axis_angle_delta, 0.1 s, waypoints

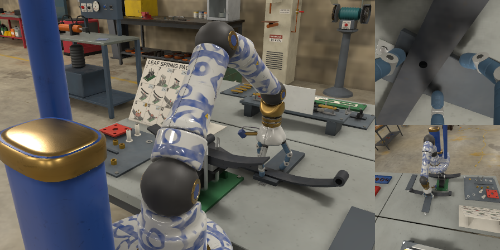R 583 28 891, 5 -1 -100, 100 0 5, 71, tips 0 -52 146, 34 20 147, -34 20 147. Base. Camera -364 -373 1441, 73 57 -38, 61 -79 -2

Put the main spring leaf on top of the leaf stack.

position: 0.2 0.0 -0.3; rotation: 0.08 -0.76 0.64 0.8; gripper: 6.6; thumb: 0.0 0.1 0.0; index: -0.3 -0.2 0.0; middle: 0.3 -0.1 0.0
base: 0.0 0.0 0.0
